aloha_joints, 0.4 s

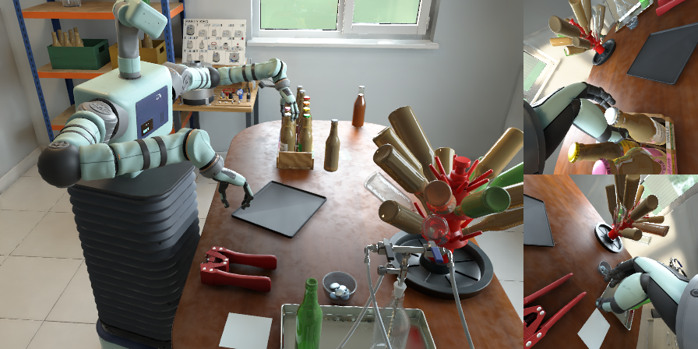R joints 71 85 -63 125 87 -65 62, 470 -240 277, 0 -1 -100, 94 34 0, 30, tips 12 18 104, 20 61 105, 5 61 106. L joints -5 73 23 94 120 -85 -12, 399 518 226, 0 0 -100, -85 53 0, 46, tips 12 -10 104, 20 -69 105, 5 -69 105. Torso joints 266. Base. Camera 845 -1116 899, -28 82 -49, 95 32 0
[-0.091, 1.270, 0.396, 1.644, 2.099, -1.488, -0.217, 0.57, 0.012, -0.010, 0.104, 0.020, -0.069, 0.105, 0.005, -0.069, 0.105, 1.244, 1.492, -1.096, 2.173, 1.523, -1.142, 1.091, 0.37, 0.012, 0.018, 0.104, 0.020, 0.061, 0.105, 0.005, 0.061, 0.106, 0.266, 0.000, 0.000, 0.000]

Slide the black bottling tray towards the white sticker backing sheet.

[-0.109, 1.333, 0.433, 1.693, 2.145, -1.498, -0.143, 0.58, 0.012, -0.010, 0.104, 0.020, -0.069, 0.105, 0.005, -0.069, 0.105, 1.243, 1.493, -1.096, 2.173, 1.523, -1.141, 1.090, 0.38, 0.012, 0.018, 0.104, 0.020, 0.060, 0.105, 0.005, 0.060, 0.105, 0.266, 0.000, 0.000, 0.000]
